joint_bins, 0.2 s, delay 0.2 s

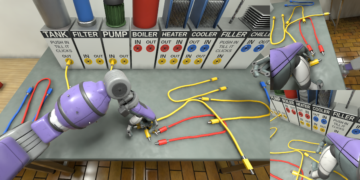R joints 73 90 -53 93 117 -65 -1, 419 -403 192, -26 42 -87, 96 17 -21, 16, tips 17 25 106, 17 69 108, 7 44 74, -10 41 66. L joints 56 23 -55 110 65 -90 1, 310 -22 29, -43 15 -89, -25 93 27, 42, tips 15 -8 119, 15 -86 119, 7 -44 75, -10 -40 66. Torso joints 469. Base. Head 0 52. Camera 143 0 501, 62 0 -79, 0 -100 0

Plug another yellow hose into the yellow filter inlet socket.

128 128 128 128 128 128 128 43 128 128 128 128 128 128 128 128 128 128 128 128 126 135 131 133 131 128 125 112 128 128 128 128 128 128 128 128 128 128 128 128 128 128 128 128 128 128
